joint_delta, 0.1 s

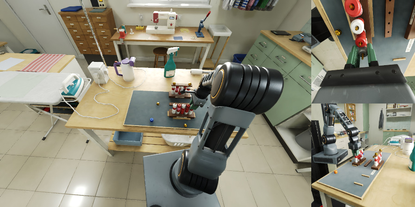R joints 27 15 119 10 49 -111, 408 -149 117, 3 13 -99, 98 -22 0, 22. Torso joints 510. Base. Camera 15 154 672, 63 -10 -77, -16 -99 0

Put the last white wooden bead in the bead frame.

R500500500500500500522 B500500500
